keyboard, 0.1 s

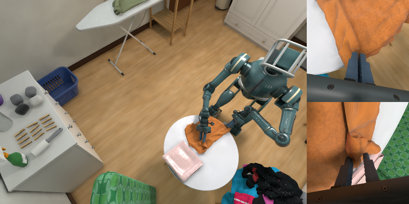R 425 1391 397, -4 59 -81, 57 -65 -50, 22. L 663 1396 523, -59 71 -38, 8 52 85, 3. Base. Camera 2134, 2 88 47, 100 -2 0

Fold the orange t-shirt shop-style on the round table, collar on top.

R> a2 r5 w8 i1 z7 L> z2
